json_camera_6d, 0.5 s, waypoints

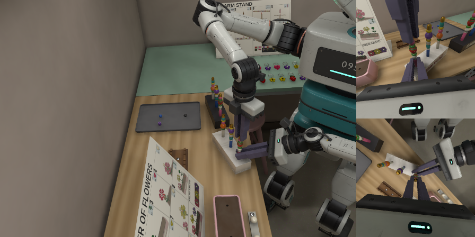R 213 57 977, 10 74 66, 58 50 -65, 12. L 222 128 1039, -79 25 55, 28 -66 70, 11. Base. Camera 864, -9 -75 -66
{"right": {"position": [0.213, 0.057, 0.977], "rotation": [0.810, -0.444, 0.383, 0.579, 0.498, -0.646], "gripper": 0.012}, "left": {"position": [0.222, 0.128, 1.039], "rotation": [-0.537, -0.713, -0.451, 0.282, -0.655, 0.701], "gripper": 0.011}, "base": [0.000, 0.000, 0.000]}

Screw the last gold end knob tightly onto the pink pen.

{"right": {"position": [0.212, 0.057, 0.977], "rotation": [0.889, 0.238, -0.391, -0.449, 0.621, -0.642], "gripper": 0.000}, "left": {"position": [0.223, 0.128, 1.039], "rotation": [-0.535, -0.717, -0.447, 0.285, -0.651, 0.703], "gripper": 0.005}, "base": [0.000, 0.000, 0.000]}
